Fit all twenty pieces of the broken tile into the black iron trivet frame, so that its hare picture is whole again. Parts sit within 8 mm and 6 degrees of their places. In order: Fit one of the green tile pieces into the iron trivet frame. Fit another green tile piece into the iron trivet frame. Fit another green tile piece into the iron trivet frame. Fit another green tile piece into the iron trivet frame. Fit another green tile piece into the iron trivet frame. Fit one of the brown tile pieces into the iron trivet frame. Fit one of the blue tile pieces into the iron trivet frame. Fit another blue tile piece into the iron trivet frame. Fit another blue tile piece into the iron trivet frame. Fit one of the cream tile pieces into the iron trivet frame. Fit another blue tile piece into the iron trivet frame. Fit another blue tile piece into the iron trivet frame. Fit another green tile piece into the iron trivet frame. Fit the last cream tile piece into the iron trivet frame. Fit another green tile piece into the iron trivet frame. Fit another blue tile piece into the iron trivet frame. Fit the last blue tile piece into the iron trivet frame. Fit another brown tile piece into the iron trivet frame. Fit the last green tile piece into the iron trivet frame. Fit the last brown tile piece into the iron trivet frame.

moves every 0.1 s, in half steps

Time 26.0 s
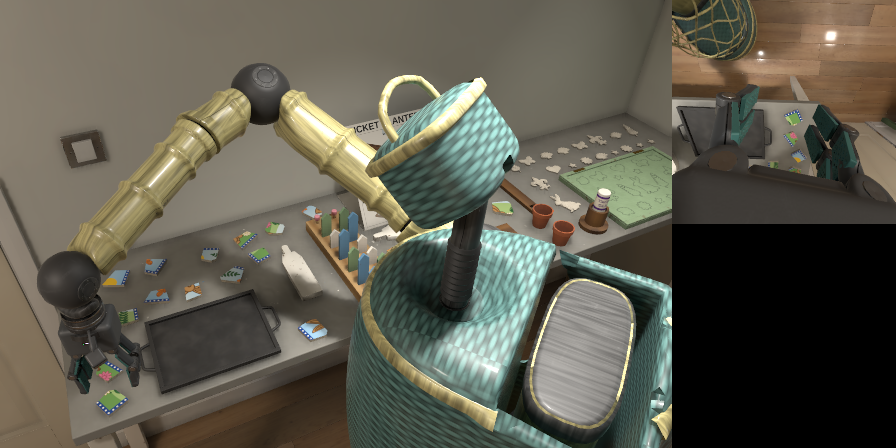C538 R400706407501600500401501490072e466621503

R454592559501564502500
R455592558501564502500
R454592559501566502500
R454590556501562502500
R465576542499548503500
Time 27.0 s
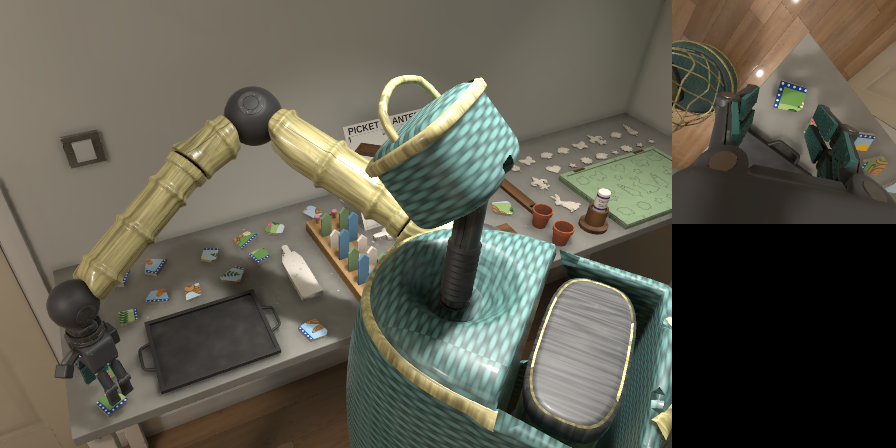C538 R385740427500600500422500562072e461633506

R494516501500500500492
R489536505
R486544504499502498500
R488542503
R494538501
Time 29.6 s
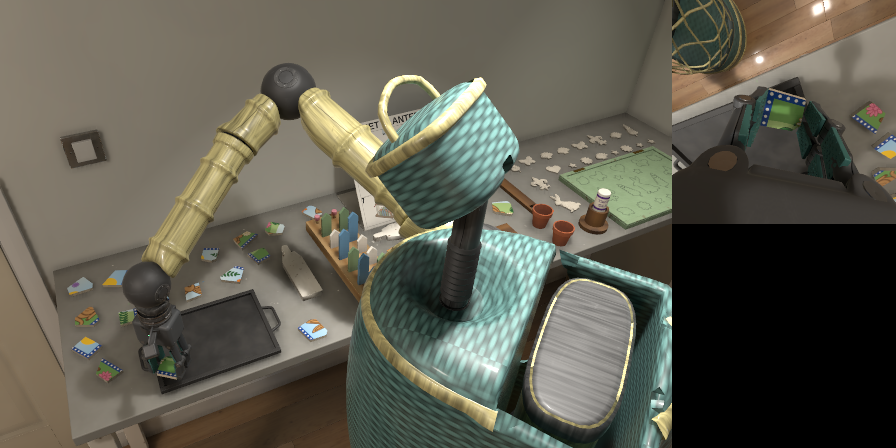C538 R415743443499600500402499521050e479630528

R612500549501454497500
R612500549501454497500
R610502550501456497500
R610506550501456497500
R606510548502456499500
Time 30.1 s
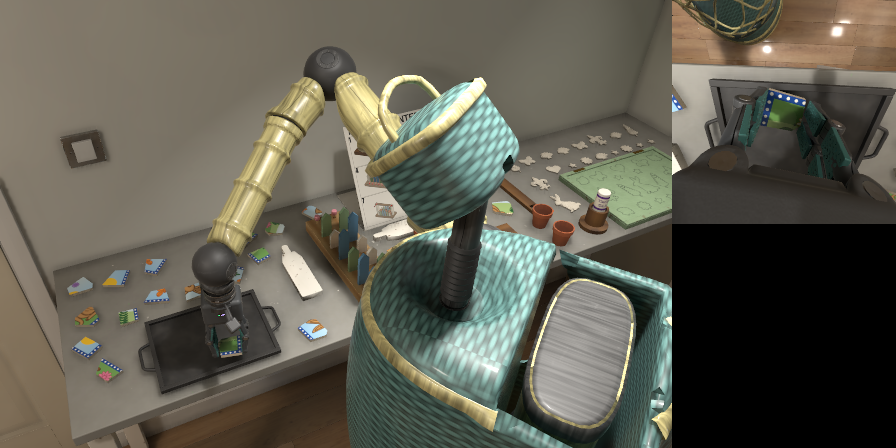C538 R445744456500600500402500479050e501629546

R586514537502464499500
R559516525501476497500
R529512513501488497500
hold
R502500499
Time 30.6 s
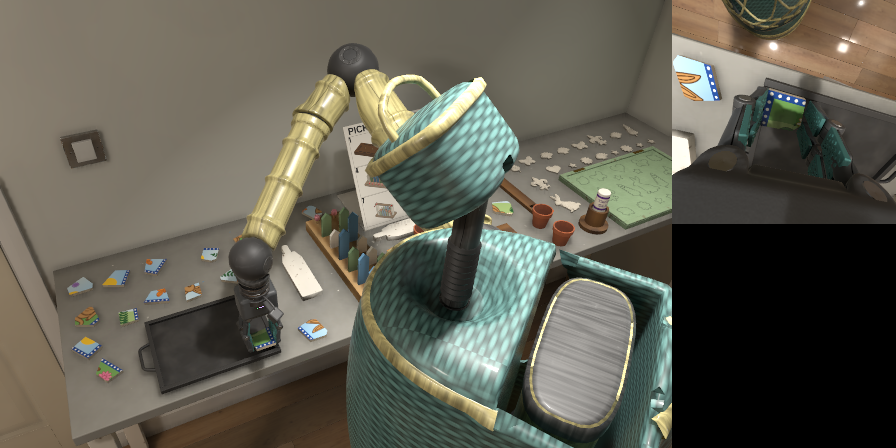C538 R459747462500600500408500460050e511630553

hold
R500500500
R497504502
R495508503
R494508506
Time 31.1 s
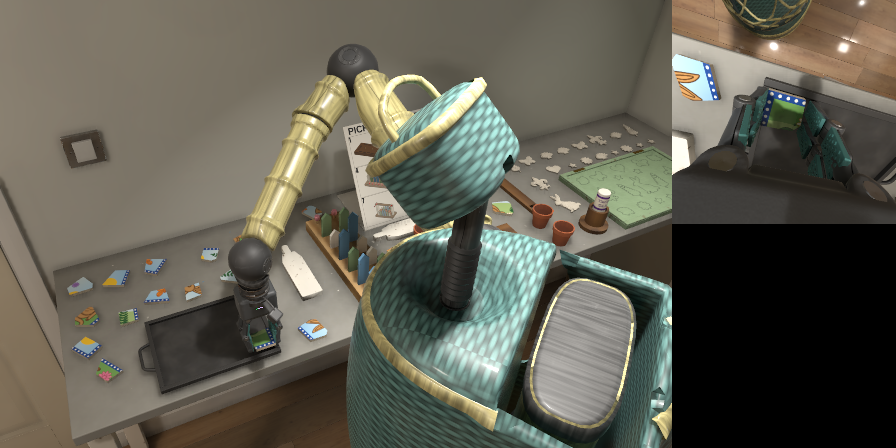C538 R458747463500600500408500461050e511631553

R494508506
R497508502
R497510499
R501510497
R505506497
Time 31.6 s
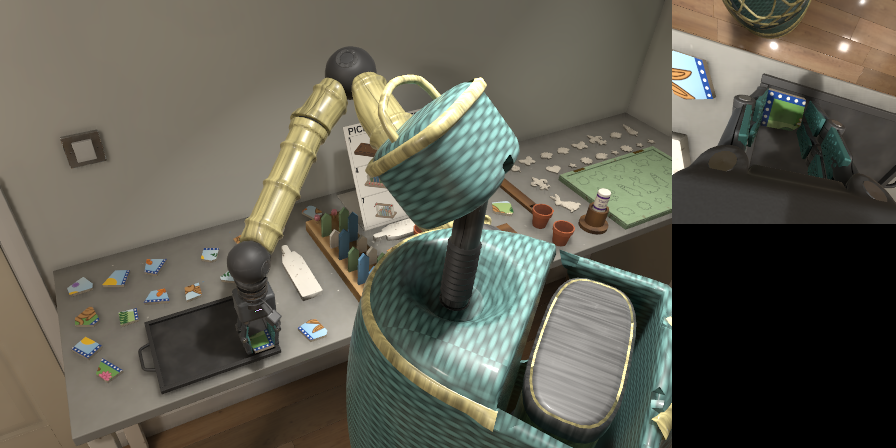C538 R457750463500600500408500461050e510632553

R506500499
hold
hold
R502500499500500500510
R502500499500500500508
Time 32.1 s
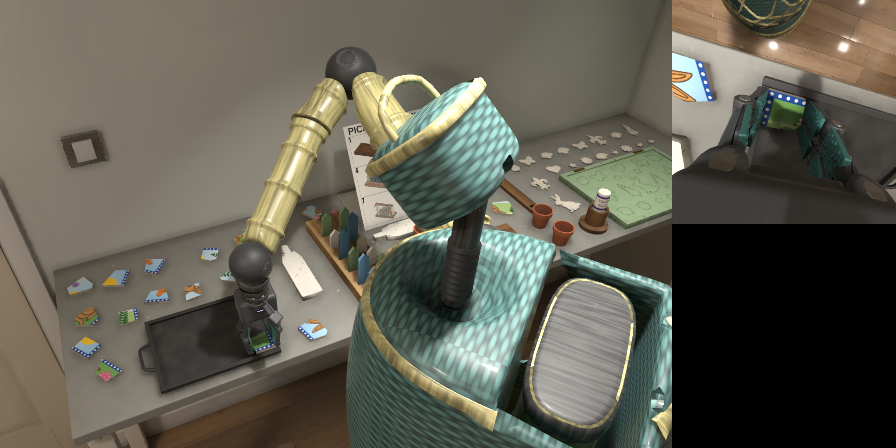C538 R458750463500600500408500461050e510632553

hold
hold
R499498498
R488486503
R469472507500500500503
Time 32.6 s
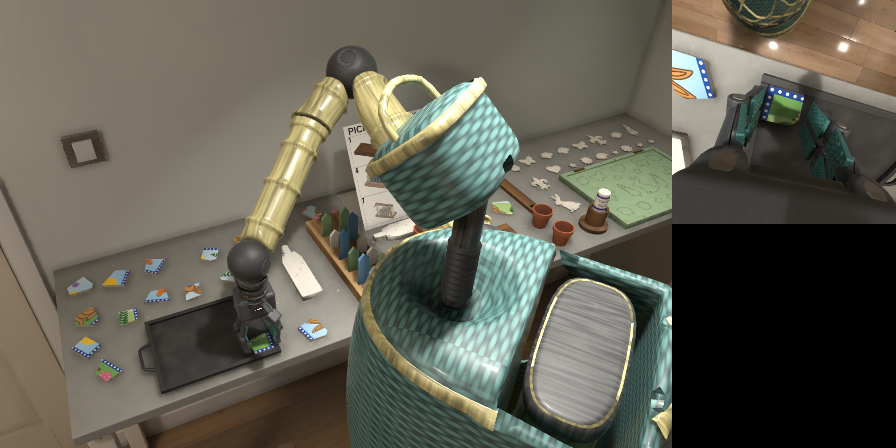C538 R456748464500600500408500461058e511632553

R438470517
R408474526500502500503e483502492
R389484530
R387494529500502500500
R387498529
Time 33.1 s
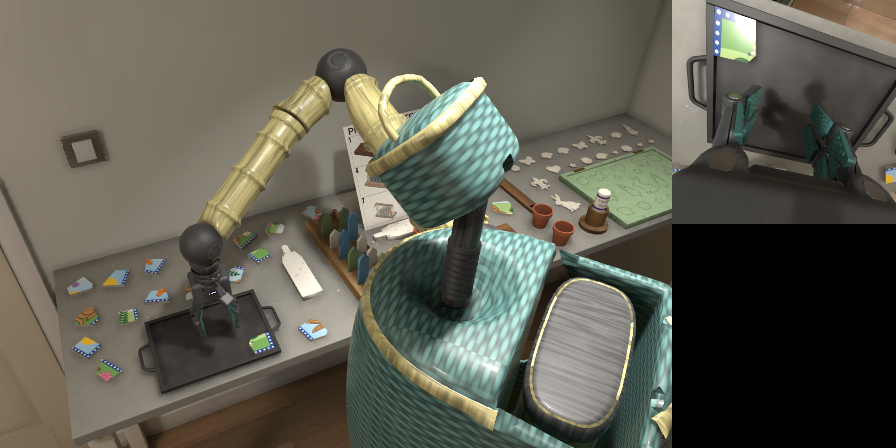C538 R430743471501600500408500462064e505632550

R388498531501502502500
R388500531
R386502532501502502500
R385500530501502502500
R387500529501502502500
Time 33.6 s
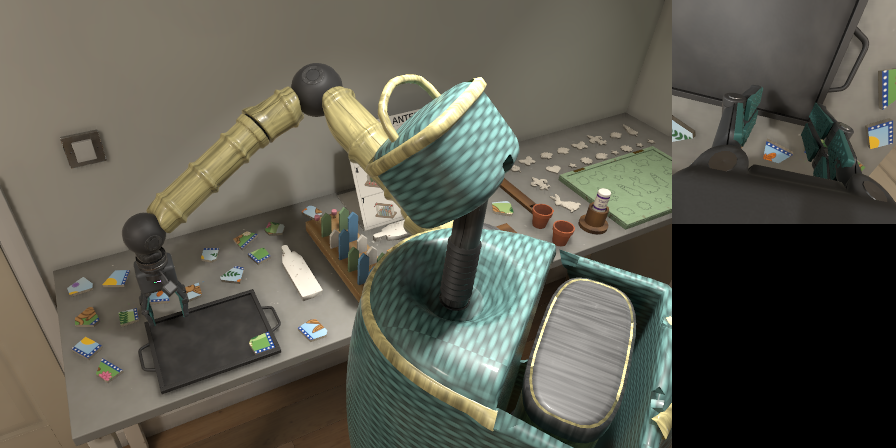C538 R403743479501600500407501463064e491638543

R387500529501502502500
R388502531501502502500
R408506526
R436510518501502502500
R466508509
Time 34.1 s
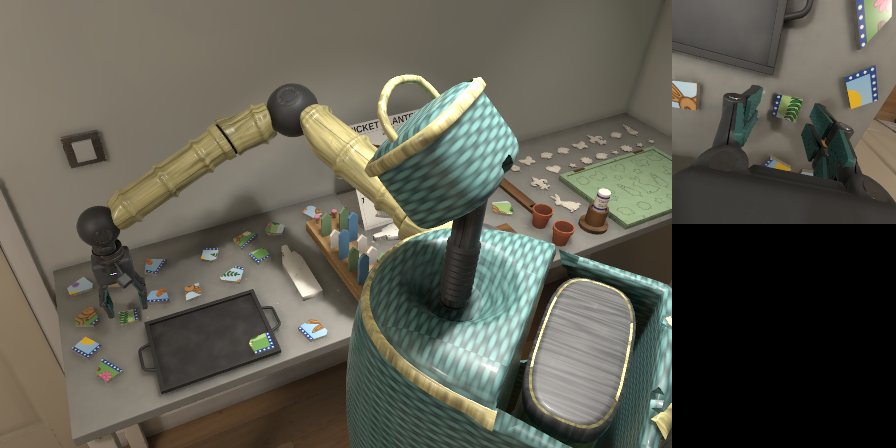C538 R376744486501600499406501465064e478645535

hold
hold
hold
R498518504501498502492
R495534508501496502500
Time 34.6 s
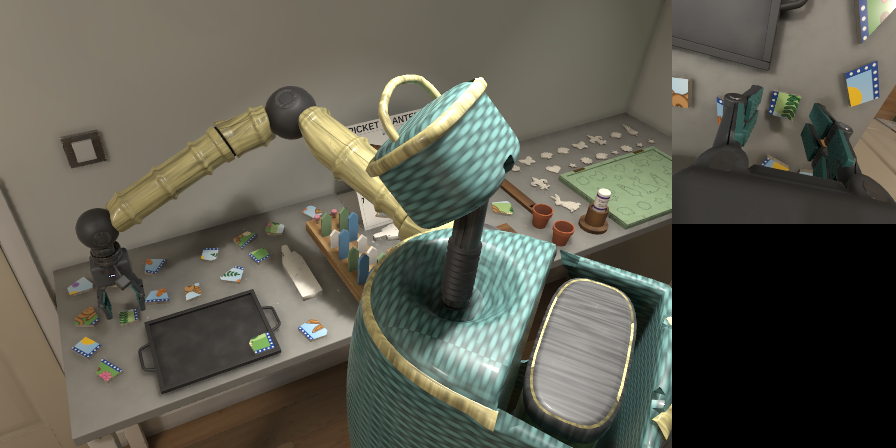C538 R375746487500600500407500464063e477647534

R497542507500496500500
R498536501
R501526497
R501516497
hold
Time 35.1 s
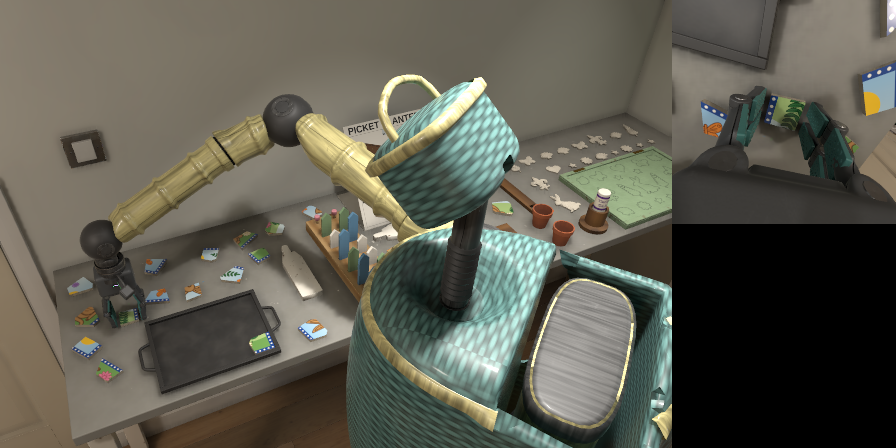C538 R375755487500600500407500463056e475651534

R500502500
R500500500500500500479
hold
hold
hold
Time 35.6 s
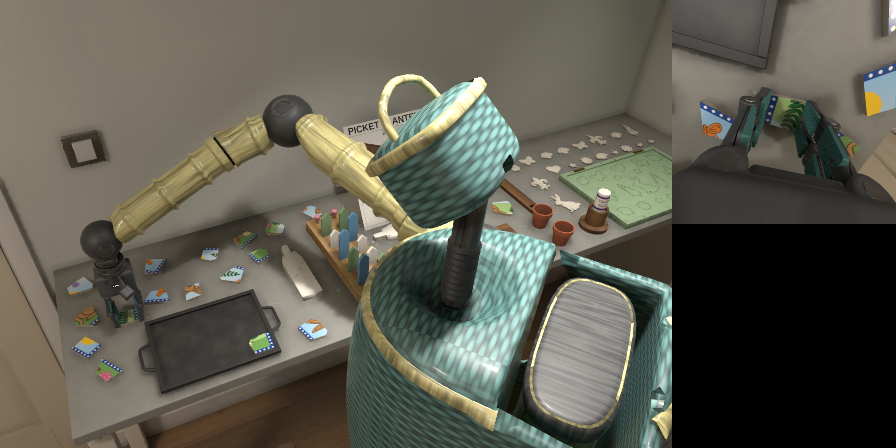C538 R375755488500600500407500463042e475652534

hold
hold
R506476499500500500490
R518452496
R551444492
R583454487
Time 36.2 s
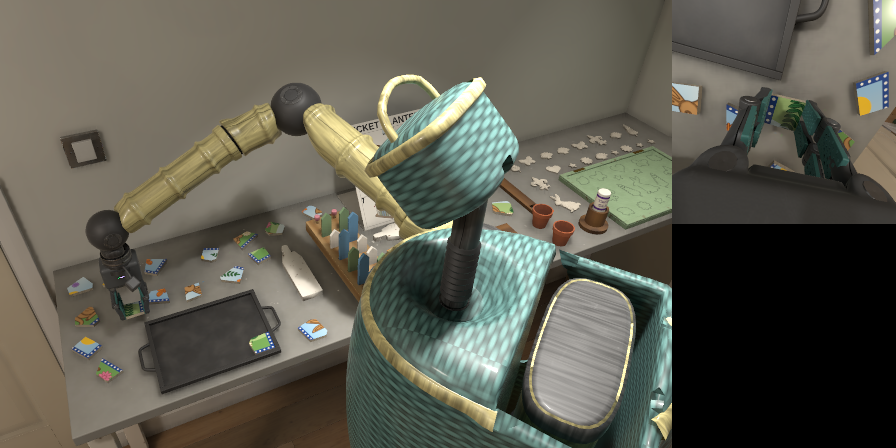C538 R380747487500600500407500463042e480646537

R605472483500498500500
R611488482
R614498480499498498500
R615500481
R615500481
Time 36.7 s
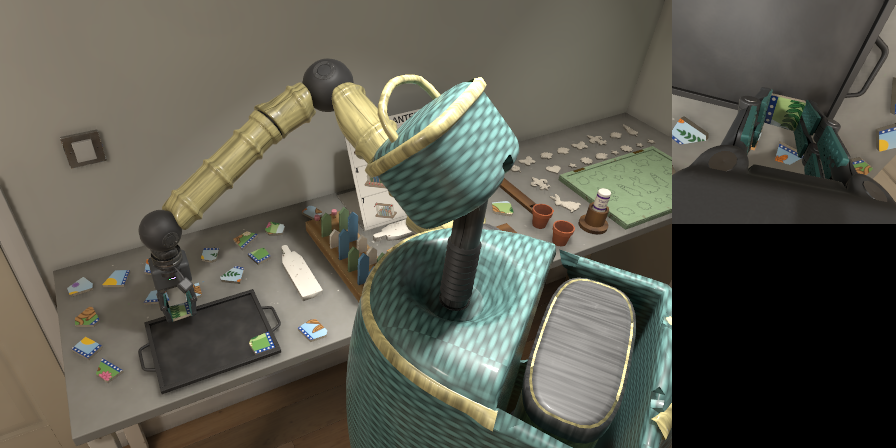C538 R412743481499600500408499462042e497637547

R615500481501498497500
R615500481
R612500481499498498500
R612508481
R609516483
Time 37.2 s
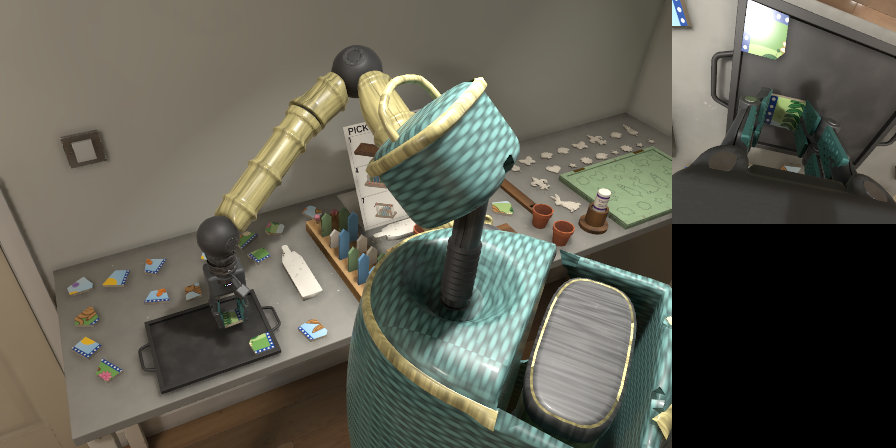C538 R443744476499600500408499460042e514632555

R587520485e536510520
R561520489501498497500
R531516493
R508506498499500498500
hold
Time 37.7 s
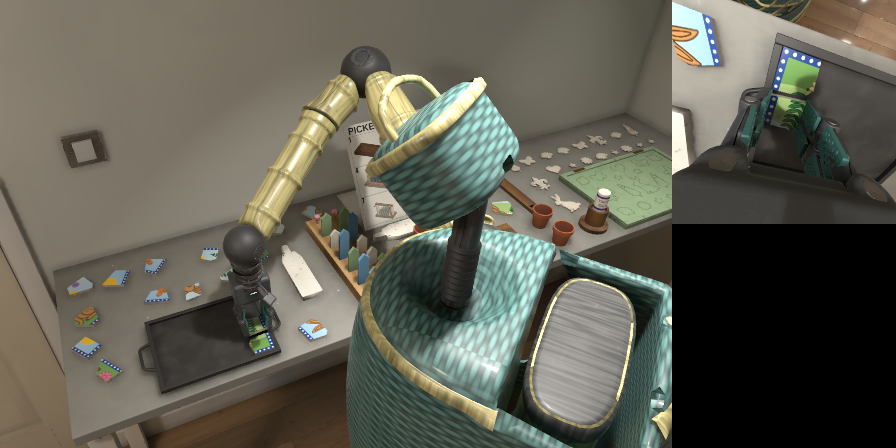C538 R454748474500600500409500460042e519634558

hold
hold
R500502500
R500504500
R500508500
R499510498
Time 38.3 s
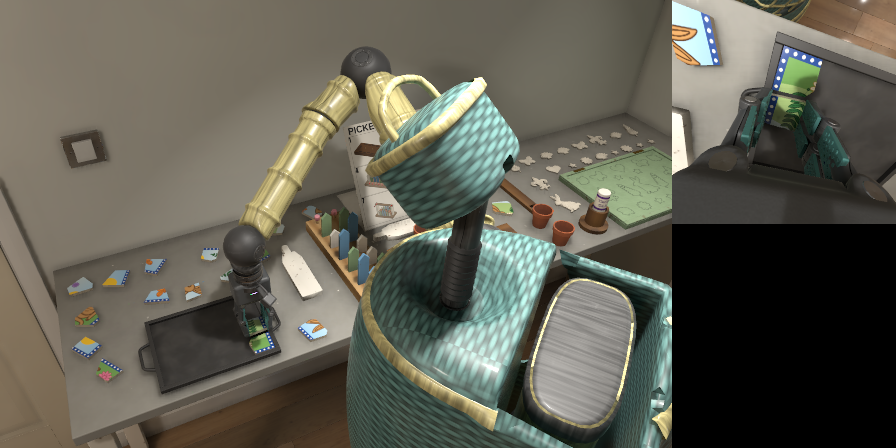C538 R454749474500600500409500460042e519635558

R501508497
R503502498
R505500497
hold
hold
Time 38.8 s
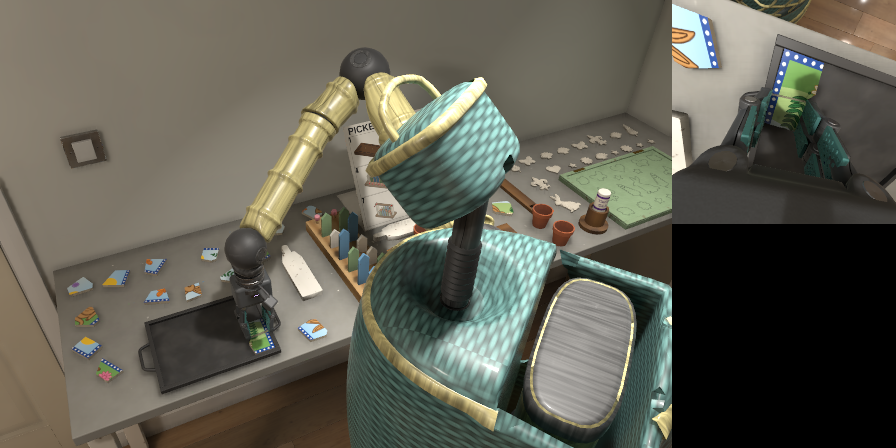C538 R454750474500600500408500460042e518635558

R500500500500500500510
R499496503500502500514
R496484516500506500500
R491472536500512500506
R484470570500524500500
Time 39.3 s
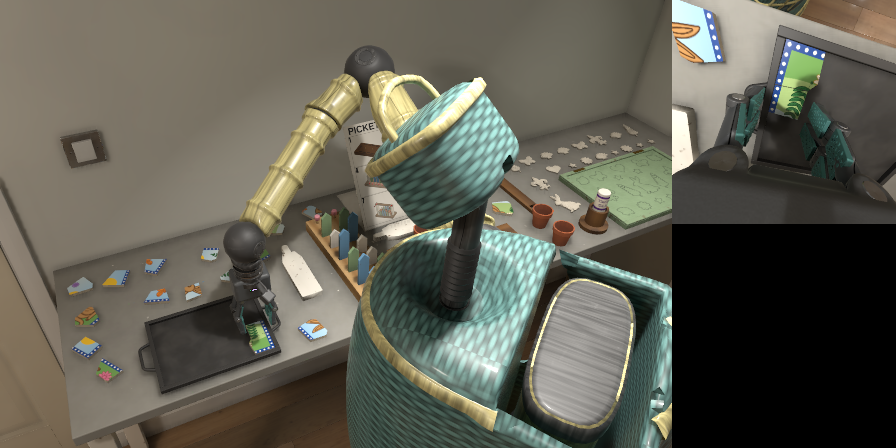C538 R453747478500600500407500464062e522634559

R478476598500534500505
R476488611500538500500
R474494614502538499500
R474498614502538499500
R474500614503538501500e545520517
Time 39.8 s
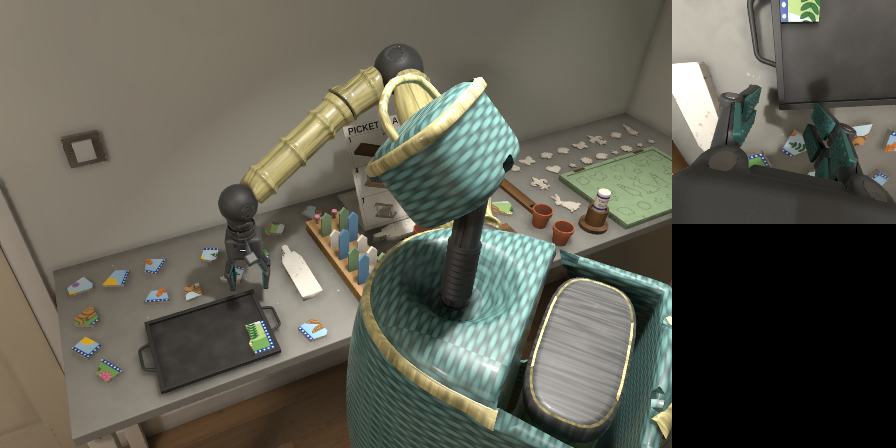C538 R448743504500600499400500494067e539636565

R474500614503538501500
R474500614501538502500
R474500614501538502500
R474500614502538499500
R474500614502538499500
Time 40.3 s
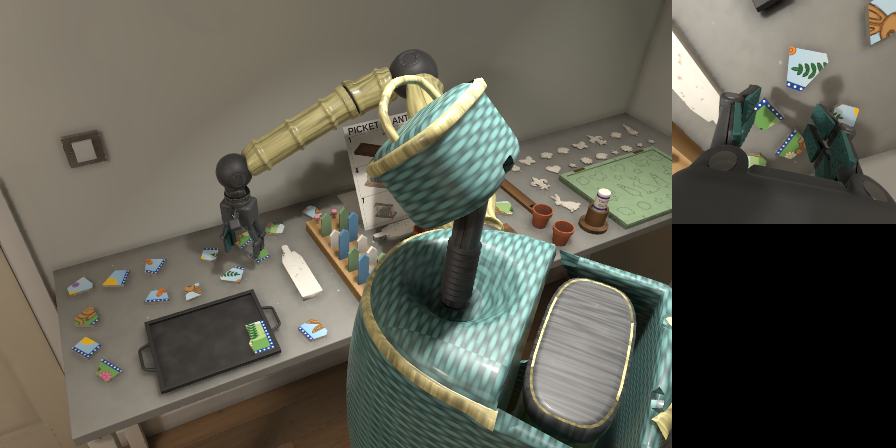C538 R440744538500600499406500533067e547641568

R473500610503536501500
R479506585503530501500
R485508556503520501500
R491506527503510501500
hold
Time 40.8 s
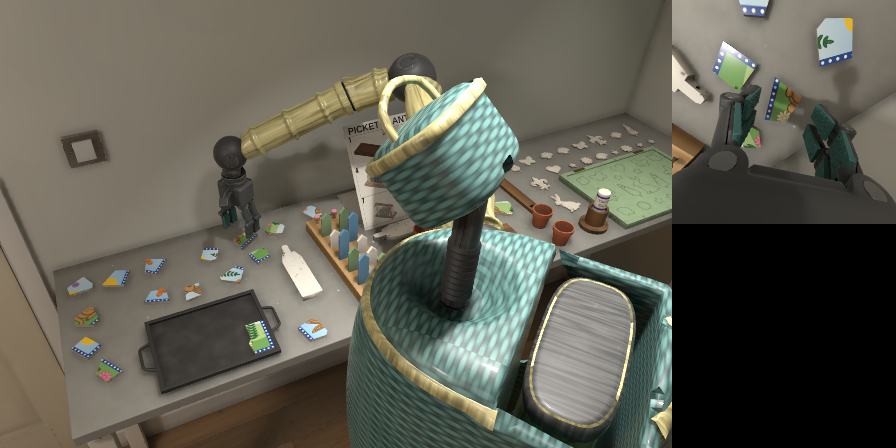C538 R436745559500600500416500554067e547643569

hold
hold
hold
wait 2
R498498497
hold
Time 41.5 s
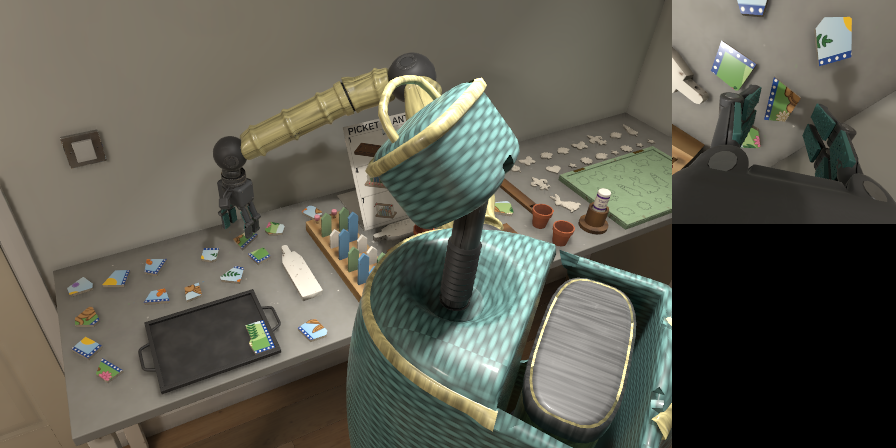C538 R436745559500600500416500554067e546643569

hold
hold
R502516499500498500492
R503534498500496500500
R502540499
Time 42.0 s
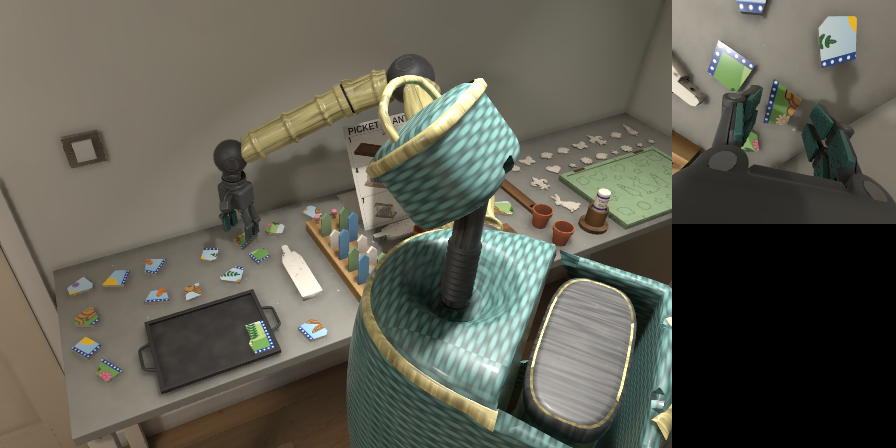C538 R436747558500600500415500553064e546644569

R500536500
R500526500
R502516499
R501506497
hold
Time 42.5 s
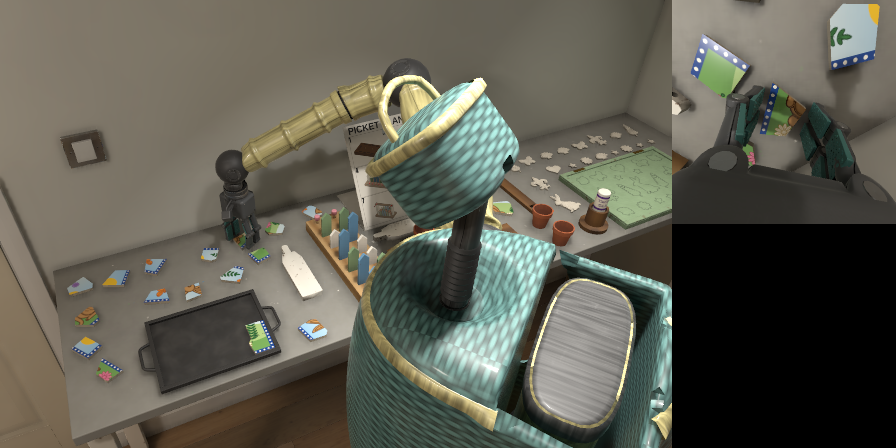C538 R436755558500600500415500552059e544646569

hold
R500498500500500500479
hold
hold
hold
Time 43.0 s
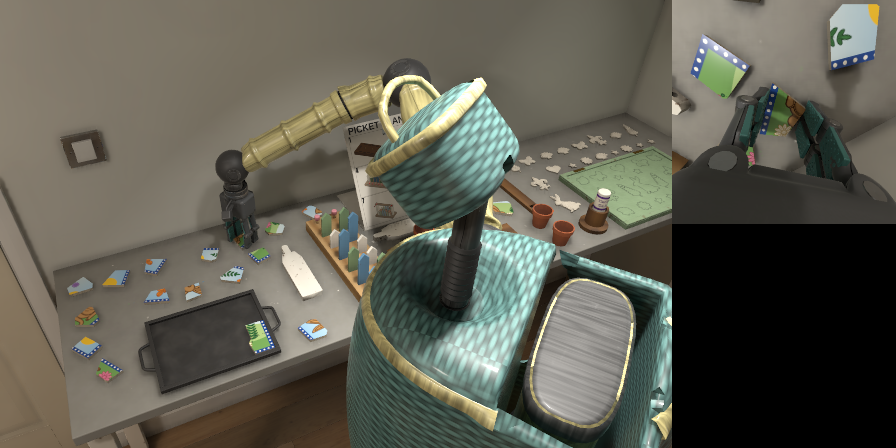C538 R436755558500600500415500552046e544646569

hold
hold
R500476493500500500490
R500454481500502500500
R504446449500508500500
R507454419500514500500
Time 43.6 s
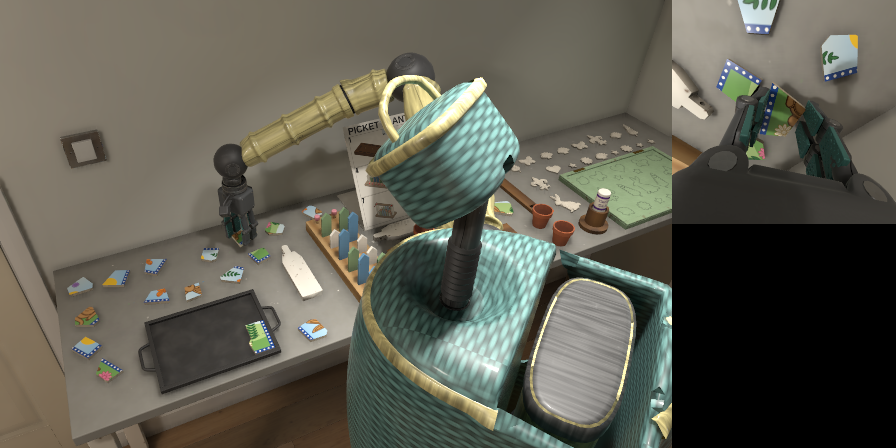C538 R436748553500600500416500555046e546643568

R509470399500518500500e492474491
R508486390499520498500e478482490
R507498388499520498500e469480488
R507500388497518499500
R509498387498518501500
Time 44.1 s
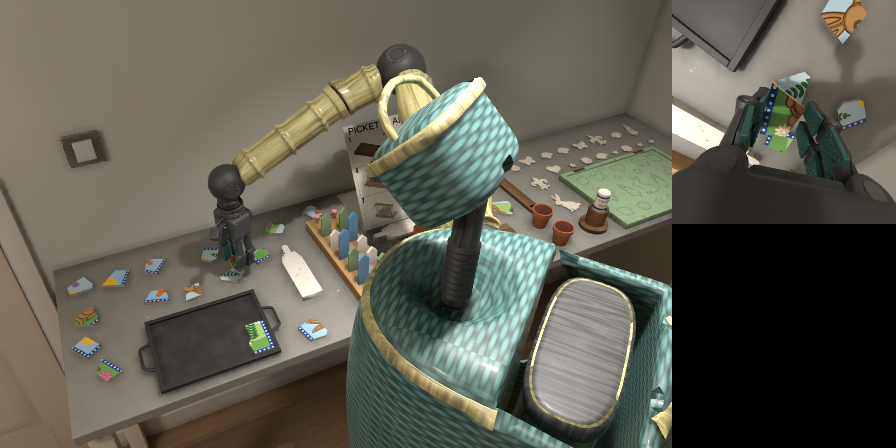C538 R439744522500600500428500570046e540636565

R509498387500520500500
R509500387500520500500
R507500388497520499500
R508498390497520499500
R510498389497518499500
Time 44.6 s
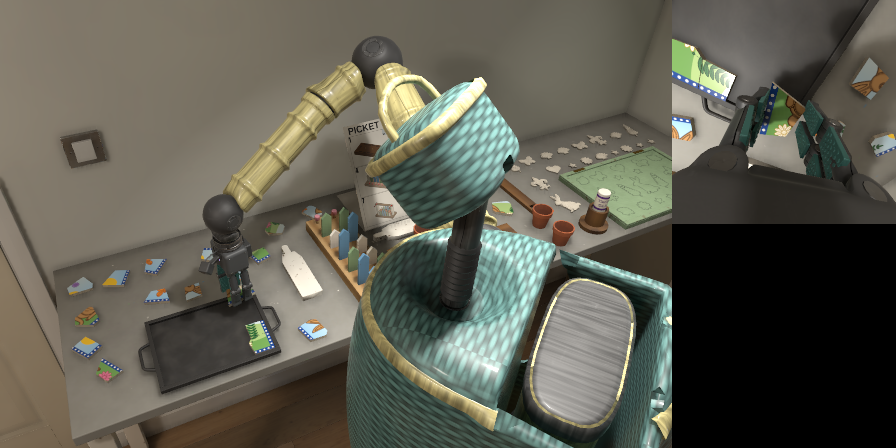C538 R440743495500600500441500581046e525628558

R509500387500518500500
R509502387500520500500
R508506390498520501500e425488454
R508514394497518499500
R506520417497514499500
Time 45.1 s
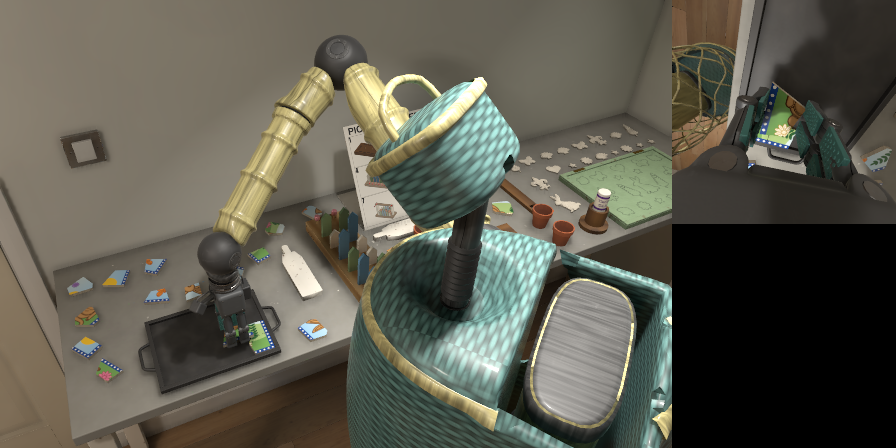C538 R443746463500600500458500591046e504623545

R504520441498510501500
R503512470
R502504492
hold
hold
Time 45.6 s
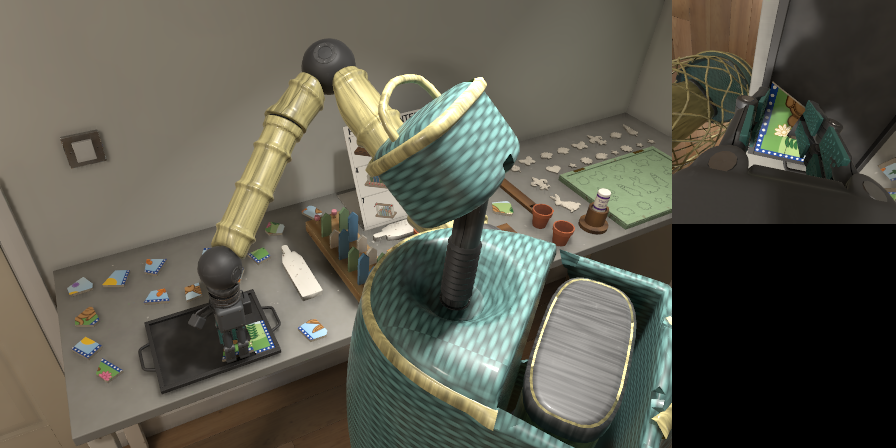C538 R444748457500600500461500592046e498623541

hold
hold
hold
R498500501
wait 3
R502500499
